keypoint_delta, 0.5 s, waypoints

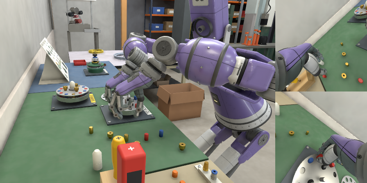R -89 360 846, 1 100 1, -95 1 -30, 8, tips 15 34 124, 24 55 125, 6 58 126, -10 43 56. L -23 282 575, 0 100 0, 99 0 10, 33, tips 15 -23 125, 24 -71 126, 6 -71 126, -10 -40 66. Base. Camera 436, 1 34 94, 100 -2 0

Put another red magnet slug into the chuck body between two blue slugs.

R500510500493501498507500502t500507498i499496499m500495498r500500499 L500500500t500501500i500499500m500500500r500500500 B500500500
